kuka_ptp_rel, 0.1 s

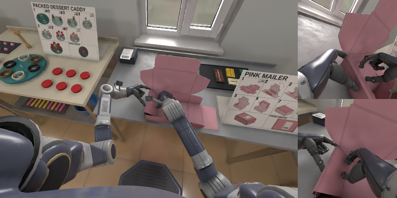R joints -5 10 -33 98 -14 -65 54, 477 27 828, 13 33 -94, 99 -14 9, 31, tips 15 23 124, 24 70 125, 6 70 125, -10 41 66, -22 39 59. L joints 2 19 18 67 63 -80 -15, 511 92 820, -21 -88 -42, -98 20 6, 96, tips 15 13 123, 24 -106 124, 6 -106 125, -10 -41 66, -21 -39 59. Torso joints 580. Base. Head 10 57. Camera 102 13 1429, 54 10 -84, 18 -98 0

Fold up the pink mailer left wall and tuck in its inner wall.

R: PTP_REL {A1 -0.54, A2 -0.56, A3 -0.28, A4 -1.27, A5 -1.09, A6 1.44, A7 1.33}
R: GRIP(32.0)
R: SET_thumb({thumb_x 0.0, thumb_y -0.4, thumb_z 0.9})
